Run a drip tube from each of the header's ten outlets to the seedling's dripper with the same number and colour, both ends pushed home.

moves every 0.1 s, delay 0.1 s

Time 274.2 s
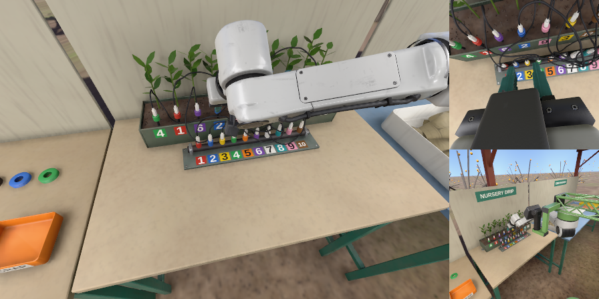C550 R500579344488581558598500520030e591525293 E488550

R508490459e511492494
R506495470e508493495
R503496483
R501499493
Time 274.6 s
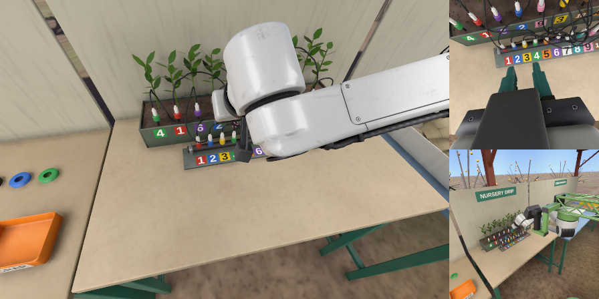C550 R503576328488581558598500520030e595522291 E488550

hold
hold
hold
hold
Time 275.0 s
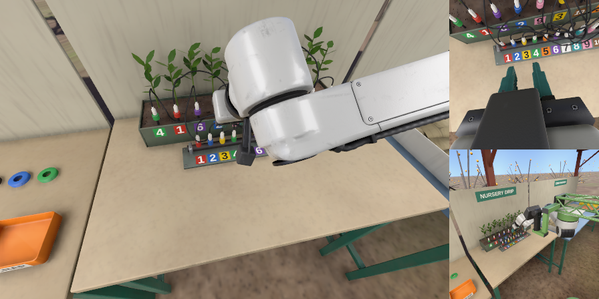C550 R503576328488581558598500520030e595522291 E488550

R500500499
hold
hold
hold
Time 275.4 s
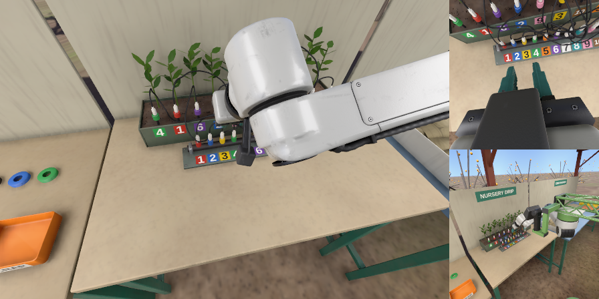C550 R503576327488581558598500520030e595522291 E488550

hold
hold
hold
hold
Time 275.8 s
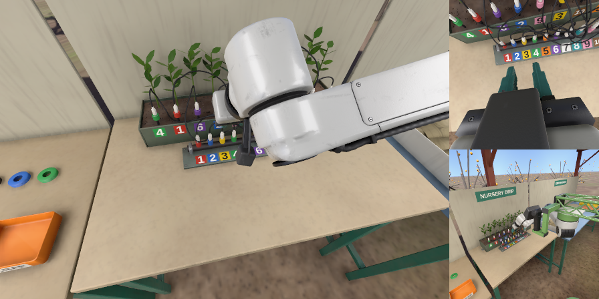C550 R503576327488581558598500520030e595522291 E488550

done
